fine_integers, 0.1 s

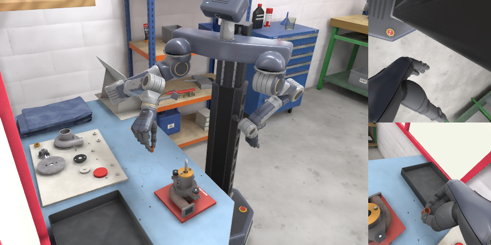R 509 -104 234, 6 21 -98, 100 -2 6, 3, tips 16 33 124, 16 58 125, 7 45 63, -10 43 56, -22 42 50. L -147 185 9, -91 39 -14, -2 29 96, 96, tips 15 12 123, 21 -106 124, 4 -106 125, -13 -107 122, -28 -104 102. Base. Camera 1289 372 869, -79 -35 -50, -42 91 3
50909,-10372,23434,-21456,-21214,-2911,344,1572,3297,12415,1587,5790,12489,662,4492,6292,-994,4303,5554,-2198,4208,5044,-14717,18473,881,8264,-16929,-12406,9600,1507,1200,12309,2108,-10567,12423,401,-10621,12530,-1253,-10689,12155,-2813,-10438,10221,0,0,0

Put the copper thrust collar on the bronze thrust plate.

49408,-5389,23495,-20051,-22401,-2774,0,1796,5106,11801,1886,4365,11926,655,4438,6308,-1025,4244,5579,-2143,4162,5072,-14712,18474,925,8256,-16928,-12400,9600,1507,1200,12309,2108,-10567,12423,401,-10621,12530,-1253,-10689,12155,-2813,-10438,10221,0,4,0
